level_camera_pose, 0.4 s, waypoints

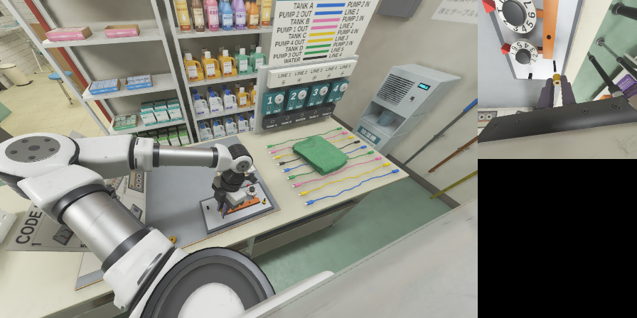R -58 531 250, -26 94 -23, 66 -1 -75, 15. Base. Camera 630, 0 73 68, 100 0 0
R485633312474594477566499425015 B500500500

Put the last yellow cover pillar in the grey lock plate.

R485636313474594477566499425008
